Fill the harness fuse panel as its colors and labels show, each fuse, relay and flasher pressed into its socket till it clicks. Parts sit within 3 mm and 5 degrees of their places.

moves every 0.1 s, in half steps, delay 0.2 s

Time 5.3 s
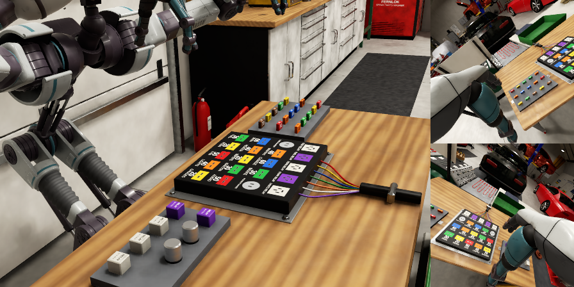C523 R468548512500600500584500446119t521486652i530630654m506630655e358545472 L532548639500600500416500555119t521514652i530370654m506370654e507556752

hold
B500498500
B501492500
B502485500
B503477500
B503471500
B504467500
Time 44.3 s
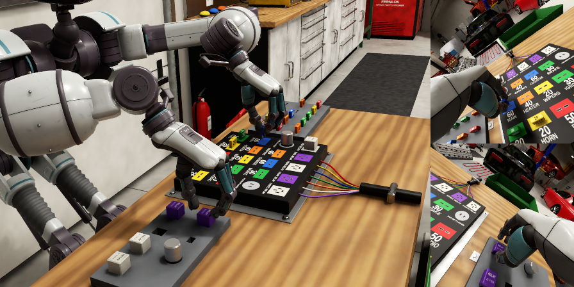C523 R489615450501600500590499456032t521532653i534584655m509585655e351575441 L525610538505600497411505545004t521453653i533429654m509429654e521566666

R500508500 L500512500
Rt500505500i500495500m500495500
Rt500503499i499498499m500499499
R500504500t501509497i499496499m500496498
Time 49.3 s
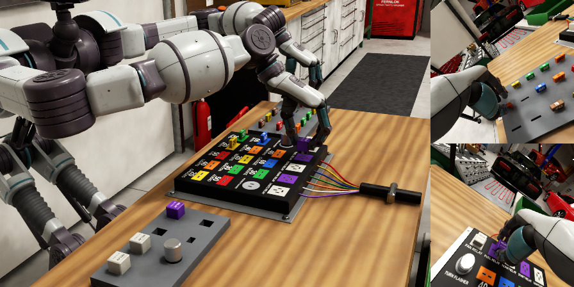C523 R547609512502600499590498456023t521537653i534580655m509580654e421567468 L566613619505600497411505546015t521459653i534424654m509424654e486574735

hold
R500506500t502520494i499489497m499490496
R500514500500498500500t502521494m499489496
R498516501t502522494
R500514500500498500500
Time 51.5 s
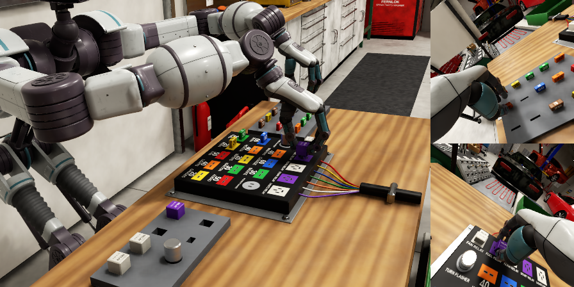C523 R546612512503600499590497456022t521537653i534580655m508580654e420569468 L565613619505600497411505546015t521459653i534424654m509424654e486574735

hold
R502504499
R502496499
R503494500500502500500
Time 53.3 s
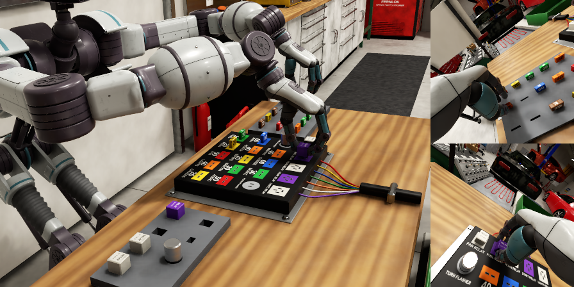C523 R547613512503600499589497455023t521536653i534580654m508580654e421569468 L565613619505600497411505546015t521459653i534424654m509424654e486574735

R500490500t500499500i500501500m500501500
R500478500t500496500i500505500m500505500
R500464500t501494500i500505500m500506500
R505462496t501496500m500504500
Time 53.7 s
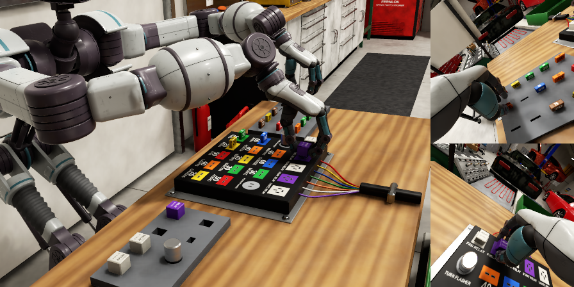C523 R547614512502600499589498455027t521534653i534582655m508582655e421570468 L566613619505600497411505546015t521459653i534424654m509424654e486574735

R512470493i500501500
R525484487
R533496481 L502502499
R529508481 L500514500
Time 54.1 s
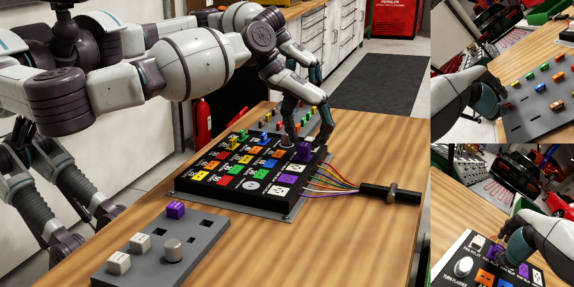C523 R548607511502600499589497455037t522530653i534586655m508587655e421566469 L566613619505600497411505546015t521459653i534424654m509424654e486574735

R517518490 L500526500
R508534497 L498528501
R502546499 L500524500t500498500i500501500m500501500
R500552497t499500500 L500516500t500495500i500504500m500504500
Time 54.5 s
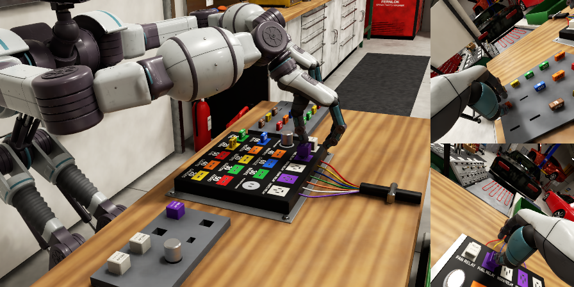C523 R553607508502600500589498455037t522530653i534586655m508587655e424567471 L566616619505600497411505546015t521459653i534424654m509424654e486574735

R501552494 L503510498t500495500
R504528495t498499501 L505508496t500495500i500504500m500504500
R504510495 Lt500495500i500505500m500504500
R504506495 Lt500498499i500501500m500501500
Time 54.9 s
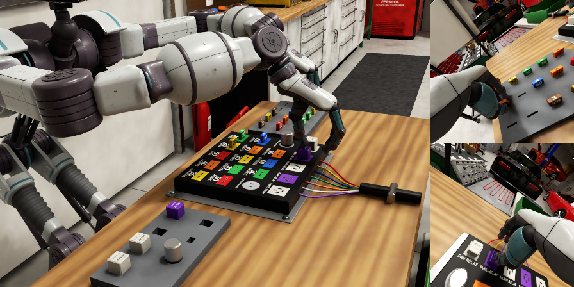C523 R553610509502600500589498455036t522530652i534586655m508587655e424569471 L565618620505600497411506546008t521456653i534427654m509427654e485575736

R502506496 Lt501492497i499503498m500503498
Lt502485495i499505498m500505497
Rt498502500 Lt502483494i499507497m499507496
Lm499507497
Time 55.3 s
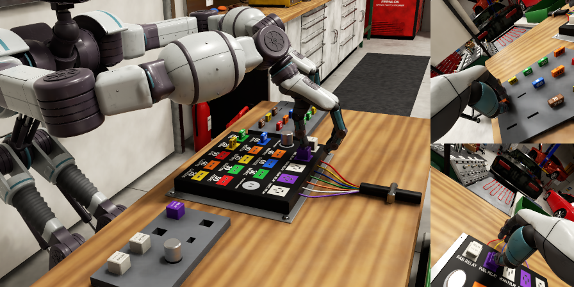C523 R554609509502600500589499455038t522528654i534586655m508587655e424568471 L566619619505600497411505546006t521455653i534428655m509428654e486575736

R500504497t499503500 L502492499i498508497
R500496497t500507498i499497499m500497499 L502472499
R495486494t501513497i499494499m500495498 L498444491
R486476488t501517496i499492499m500492498 L495418479e520482483
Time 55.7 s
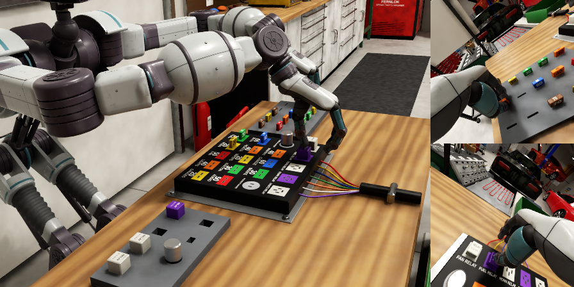C523 R554609509502600500589498455037t521529654i534586655m508587655e424568471 L565619619505600497411505546004t522453653i534428654m509429654e485575736

R464476472t501513497i499494499 L487414455e533476468
R439484451t499494502i501503501m501502502 L476428428
R419494431t499487503 L467456402
R410498422 L465478389
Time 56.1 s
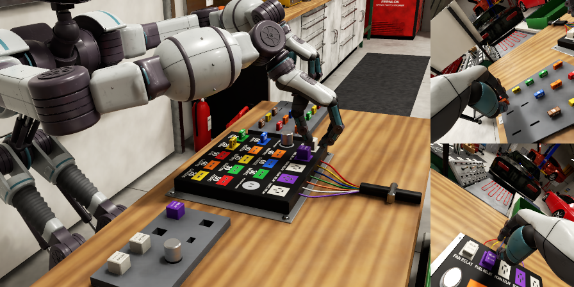C523 R551606506502600499589497455014t522545650i533579653m508580653e421566469 L564605615505600497411506546004t521453653i533428654m509429654e489572732

R406500423 L464494385e559482422
R406500423i500501500 L465500386e557482413
R407500425 L464500387e553482414
R406502423 L464502387e551488408
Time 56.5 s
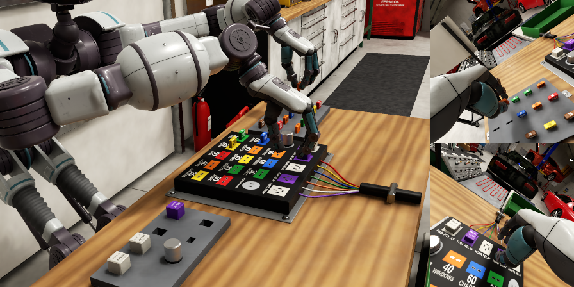C523 R533605491503600499589497455031t521533653i534584655m509584655e403567456 L557599594504600497411505546004t521453653i533428654m509429654e500569718

R406502423 L463500386e547484403
R407502422 L463500386e544484398
R407498422 L463500386e540486396
R406500423e393504477 L464502387e536486391
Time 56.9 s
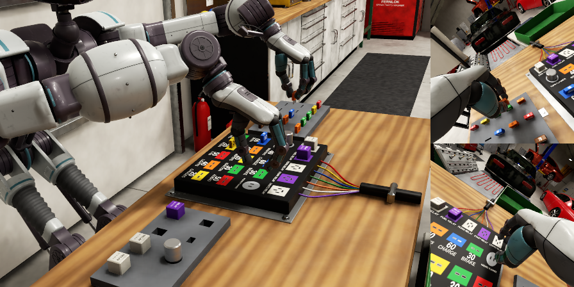C523 R514605476503600499589497455032t521532653i534584655m509584655e382569447 L550599571504600497411505546004t521453653i533428654m509429654e511565699

R406502423e393502483 L464502387e532490392
R407494422501500502500e394498489 L466494386e525484389
R404504424e397508492 L462504389e519488384
R407502422e398506496 L466506386e513490383
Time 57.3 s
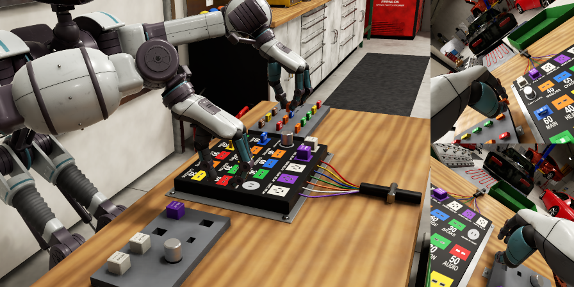C523 R496605460503600499589497455032t521532653i534584655m509584655e360570442 L543598548504600497411505545004t521453653i533428654m509429654e518562678

R407502422 L467518395e509498394
R407502422 L472536411t501486495
R412510428 L480544440
R421524437 L490542470499500498500
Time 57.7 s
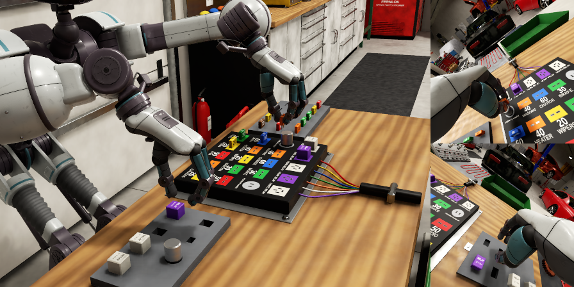C523 R476605445502600499589498455032t521532653i534584655m509584655e339571441 L535600525504600498411505546004t521453653i533428654m509429654e521561655

R443530453 L498528491
R468532474 L500518500
R490528493 L501508502
R499518498
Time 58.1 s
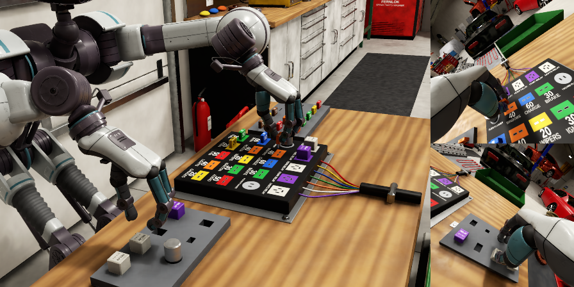C523 R461609432502600499589498455032t521532653i534584655m509584655e322574443 L532608517505600498411505546004t521453653i533428654m509429654e522564646

R500510500
hold
hold
hold
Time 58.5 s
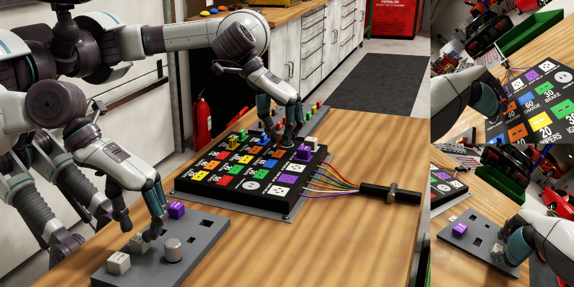C523 R459613430502600500589498455032t521532653i534584655m509584655e320575443 L533609517505600497411505546004t521453653i533428654m509429654e522565647

hold
R500512500 L498508501
R500524500 L496514501500498500500
R500530500 L497518500
R500524500500498500500t500502500i500498500m500497500 L499516498
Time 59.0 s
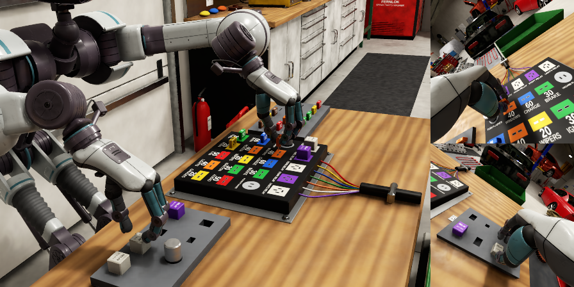C523 R459614431502600499589498455032t521532653i534584655m509584655e320575443 L532609517505600497411506546004t521453653i533428654m509429654e522565647

R500516500t500505500i500495500m500494500 L500514500e500500500
R500508500t500505500 L500512500
Rt500505500i500495500m500494500
R500504500t500503499i500499500m499498499 L500506500
